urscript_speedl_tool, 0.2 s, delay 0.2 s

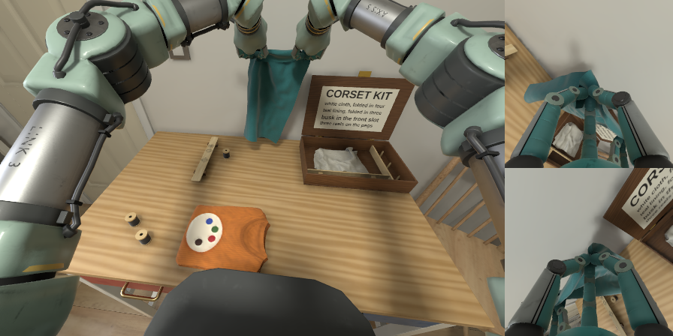R 164 137 671, 8 57 82, -4 82 -56, 2, tips 0 -6 147, 8 7 147, -8 6 147. L 3 137 685, 7 56 82, 5 -83 56, 2, tips 0 7 147, 4 -7 145, -12 -4 146. Base. Camera 553, 0 68 73, 100 0 0

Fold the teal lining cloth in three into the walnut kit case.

speedl(in_tool([0.014, 0.001, 0.000, 0.00, 0.00, 0.00]), a=5) # right
rq_move(237) # right
set_thumb([0.000, 0.000, 0.000]) # right
set_index([0.000, 0.000, 0.000]) # right
set_middle([0.000, 0.000, 0.000]) # right
speedl(in_tool([-0.014, 0.001, -0.001, 0.00, 0.00, 0.00]), a=5) # left
rq_move(242) # left
set_thumb([0.000, 0.000, 0.000]) # left
set_index([0.000, 0.000, 0.000]) # left
set_middle([0.000, 0.000, 0.000]) # left
set_base([0.000, -0.205, 0.00])
